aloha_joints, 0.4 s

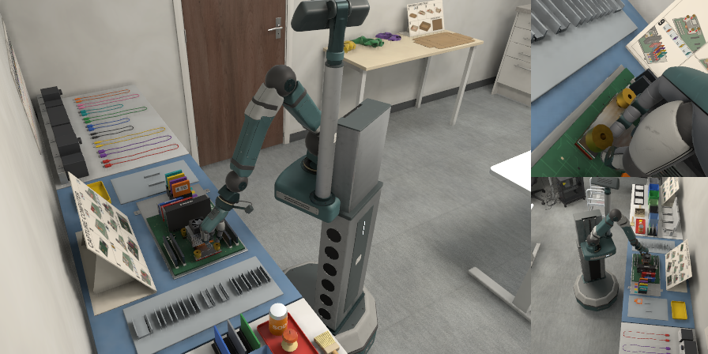R joints -73 28 128 -13 0, 186 469 50, 0 0 -100, 29 96 0, 3, tips 11 34 123, 16 62 125, 6 44 75. Torso joints 602. Base. Camera -609 1209 1064, 50 -65 -57, -79 -61 -1
[-1.277, 0.489, 2.231, -0.224, 0.001, 0.03, 0.011, 0.034, 0.123, 0.016, 0.062, 0.125, 0.006, 0.044, 0.075, 0.602, 0.000, 0.000, 0.000]

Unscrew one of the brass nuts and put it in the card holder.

[-1.327, 0.461, 2.283, -0.252, 0.000, 0.01, 0.017, 0.037, 0.123, 0.015, 0.062, 0.125, 0.006, 0.043, 0.075, 0.602, 0.000, 0.000, 0.001]
